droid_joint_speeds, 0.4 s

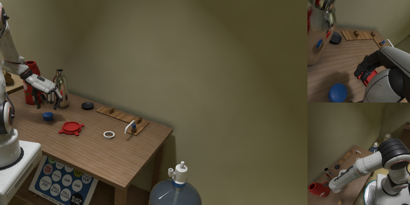R joints -20 18 119 -65 67 108, 542 31 99, 0 -1 -100, 26 -97 1, 66, tips 21 23 177, 34 110 178, 9 111 178, -14 57 94, -30 55 84. Torso joints 524. Base. Camera -750 -604 877, 89 4 -46, 10 -99 10

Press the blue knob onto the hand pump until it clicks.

[-0.06, 0.06, -0.05, -0.01, 0.00, 0.02, 0.51, 0.000, 0.000, 0.000, 0.000, 0.000, 0.000, 0.000, 0.000, 0.000, 0.000, 0.000, 0.000, 0.000, 0.000, 0.000, 0.000, 0.000, 0.000, 0.000]
